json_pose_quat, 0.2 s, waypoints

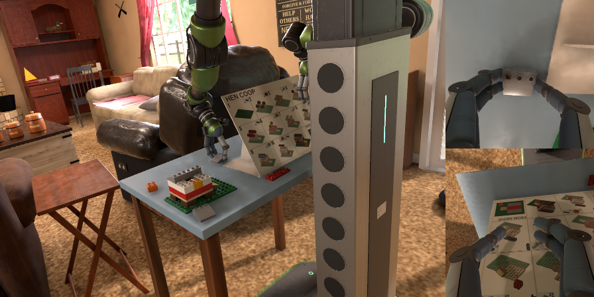R 222 -280 197, -1 0 -100, 0 100 0, 42, tips 0 -30 145, 12 30 146, -12 29 147. L 436 25 20, -7 -7 -99, -100 1 7, 41, tips 0 28 144, 12 -30 147, -12 -30 146. Base. Camera -513 735 462, 75 -58 -33, -64 -76 -13
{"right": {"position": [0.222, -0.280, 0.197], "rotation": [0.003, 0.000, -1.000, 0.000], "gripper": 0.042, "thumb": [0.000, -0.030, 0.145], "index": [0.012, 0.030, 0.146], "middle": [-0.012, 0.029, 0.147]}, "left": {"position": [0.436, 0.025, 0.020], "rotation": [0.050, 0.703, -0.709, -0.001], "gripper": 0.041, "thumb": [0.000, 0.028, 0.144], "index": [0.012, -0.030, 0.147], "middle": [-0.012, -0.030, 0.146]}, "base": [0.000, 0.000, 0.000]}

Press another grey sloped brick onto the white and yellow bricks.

{"right": {"rotation": [0.002, 0.000, -1.000, 0.000], "gripper": 0.043, "index": [0.012, 0.029, 0.147]}, "left": {"position": [0.436, 0.024, 0.026], "gripper": 0.026, "thumb": [0.000, -0.003, 0.131], "index": [0.012, -0.001, 0.137], "middle": [-0.012, -0.002, 0.137]}}
